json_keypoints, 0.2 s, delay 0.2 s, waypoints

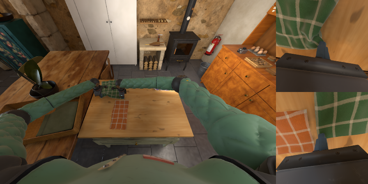R 739 162 793, 0 0 -100, 100 10 0, 0. L 752 395 794, 1 0 -100, -100 0 -1, 0. Base. Head 0 50. Camera 142 5 1609, 64 0 -77, 0 -100 0
{"right": {"points": [738.9, 162.5, 913.3, 729.4, 161.2, 793.2, 749.3, 163.2, 793.3]}, "left": {"points": [750.9, 395.9, 914.2, 741.8, 395.3, 794.2, 761.8, 395.4, 794.3]}, "base": [0.0, 0.0, 0.000], "head": [-0.002, 0.872]}

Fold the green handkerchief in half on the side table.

{"right": {"points": [743.3, 162.2, 918.9, 726.8, 159.9, 799.0, 759.6, 163.1, 798.9]}, "left": {"points": [753.5, 397.1, 918.7, 737.5, 396.6, 798.7, 770.5, 396.6, 798.8]}, "base": [-0.6, 0.0, 0.000]}
